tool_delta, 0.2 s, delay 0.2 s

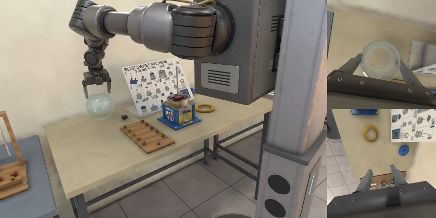R 301 115 1244, -7 98 20, -68 -19 71, 51. L -355 321 1062, -18 94 29, 86 0 52, 104. Base. Camera 497, -2 37 93, 100 7 0

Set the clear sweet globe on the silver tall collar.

R499499500500500500500 L495553410493500519493 B500500500
